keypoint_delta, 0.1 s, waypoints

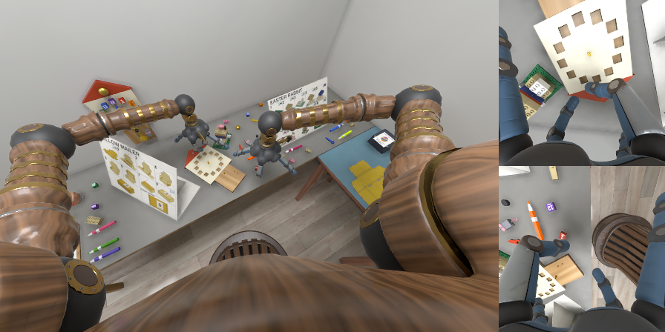R 71 698 400, 0 100 0, -34 0 -94, 71, tips 0 -45 179, 146 0 158, 0 45 179, -146 0 157. L -260 755 557, 1 100 0, -16 1 -99, 24, tips 0 22 179, 146 0 158, 0 -22 179, -146 0 158. Base. Camera 857, 0 87 49, 100 0 0

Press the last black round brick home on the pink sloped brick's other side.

R503501501495500496499499504t500500500i500500501m500499500r500500500 L502500499500501508499500499t500500500i500500500m500500500r501500501 B505478517
